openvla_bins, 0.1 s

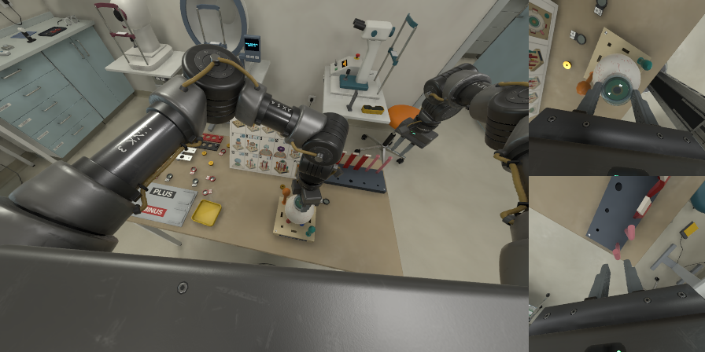R 545 -104 716, 0 55 84, -54 -70 46, 26. L 127 84 593, 1 57 82, 7 82 -57, 53. Base. Camera 1580, 0 -55 -84

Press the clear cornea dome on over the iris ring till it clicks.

128 128 128 128 128 128 59 129 127 128 128 128 128 95 128 128 128
